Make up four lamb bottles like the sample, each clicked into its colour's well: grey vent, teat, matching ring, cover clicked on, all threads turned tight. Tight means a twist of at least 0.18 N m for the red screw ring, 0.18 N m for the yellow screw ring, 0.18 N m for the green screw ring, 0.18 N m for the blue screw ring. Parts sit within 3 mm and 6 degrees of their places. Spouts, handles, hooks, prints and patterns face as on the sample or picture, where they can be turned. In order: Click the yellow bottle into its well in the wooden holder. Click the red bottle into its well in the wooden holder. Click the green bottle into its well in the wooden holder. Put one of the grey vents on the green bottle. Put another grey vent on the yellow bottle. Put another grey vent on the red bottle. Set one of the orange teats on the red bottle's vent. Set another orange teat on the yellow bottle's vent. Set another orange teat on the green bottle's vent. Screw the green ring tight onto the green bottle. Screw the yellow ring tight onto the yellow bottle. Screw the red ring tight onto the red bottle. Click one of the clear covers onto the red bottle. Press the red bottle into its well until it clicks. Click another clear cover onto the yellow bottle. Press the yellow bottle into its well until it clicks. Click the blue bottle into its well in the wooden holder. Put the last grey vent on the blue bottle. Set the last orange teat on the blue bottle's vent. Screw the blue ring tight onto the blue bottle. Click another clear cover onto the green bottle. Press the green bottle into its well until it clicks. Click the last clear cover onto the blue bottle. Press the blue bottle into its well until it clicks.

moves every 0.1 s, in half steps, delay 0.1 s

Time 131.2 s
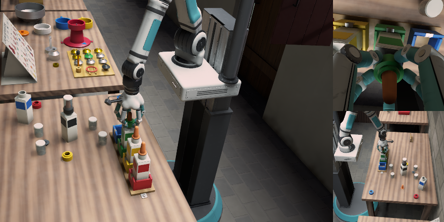C534 R490728559500600500546500589041t500472646i527491646m518523646r484524646l473492646e524578599

R502504502500492500500t500499500i501500500m501501500r499501500l499499500
R501502504500476500500t500496500i503499500m502503500r498503500l497499500
R501502504500454500500r498503499l496499499
R500500502500432500500m501502500r499501500l498499500
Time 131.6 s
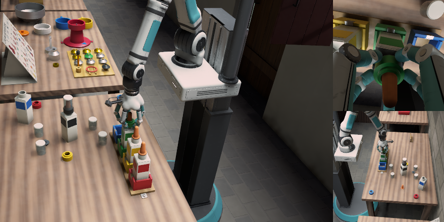C534 R490729559500600500529500596047t500469646i529490646m519526646r483526646l471491646e523578598

R500498500500412500500i500500499m500500499
R500496500500402500500t500499500i500500501m499500500r499500500l499499500
R502496502500398500500r499500500l499499500
R502496502498398500500i501500501
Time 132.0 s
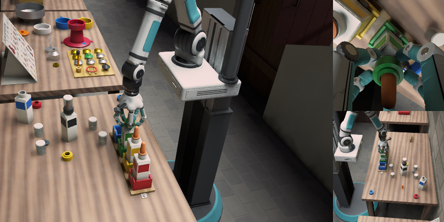C534 R490729559500600500469500595048t500468646i530490646m519526646r482527646l470490646e523578598

R502496502498400500500
R500496502500400500500
R500498502500398500500m501500500
R502498502500398500500
